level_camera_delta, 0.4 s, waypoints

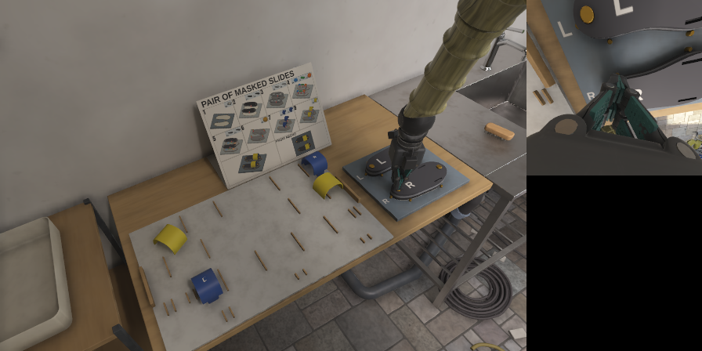R 355 791 728, 0 100 -1, 100 0 -2, 0. Base. Camera 853, -5 71 70, 100 7 0

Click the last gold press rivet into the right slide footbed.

R491483496501500500500 B500500500
